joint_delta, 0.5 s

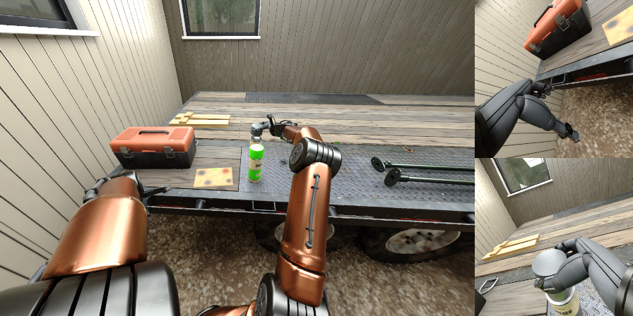R joints 53 34 6 61 -111 -26 159, 564 -653 1046, 84 36 -41, 39 -92 0, 57, tips 14 5 105, 17 74 105, 3 75 105, -10 74 102. L joints -81 50 -68 105 25 26 7, 488 -39 977, 0 0 -100, -100 0 0, 81, tips 13 10 103, 18 -89 104, 3 -89 105, -11 -90 102. Torso joints 14. Camera 46 -58 1418, 61 -53 -59, -66 -75 0

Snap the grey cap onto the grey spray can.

R537540546523581514373485t501538491i500478498m501487498r501494500 L502503501496500502501500
